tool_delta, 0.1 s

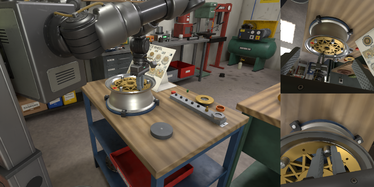R -3 340 797, 0 100 0, -50 0 -86, 16. L -269 171 1072, 44 77 -46, 72 0 69, 110. Base. Camera 477, 0 43 90, 100 1 0

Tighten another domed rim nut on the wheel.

R500500500500500562484 L500500500 B500500500
